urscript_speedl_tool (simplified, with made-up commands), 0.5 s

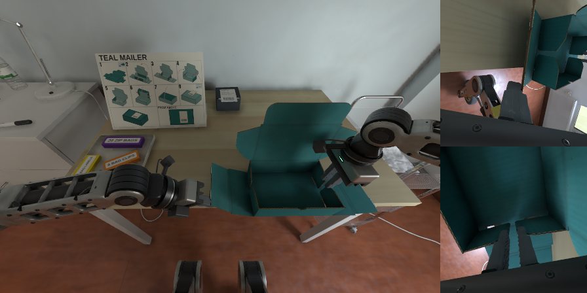R 317 405 232, 1 100 2, -1 -2 100, 14. L -27 413 169, 67 73 14, 74 -66 -10, 0. Base. Head 0 48. Camera 1215, 0 74 67, 100 0 0

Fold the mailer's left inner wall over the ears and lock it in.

right: speedl(in_tool([0.000, 0.000, 0.000, 0.00, 0.00, 0.00]), a=5)
right: rq_move(210)
left: speedl(in_tool([0.073, 0.162, 0.013, 0.39, -0.21, -0.16]), a=5)
left: rq_move(255)
set_base([0.000, 0.000, 0.000])
set_head([0.00, 0.00])
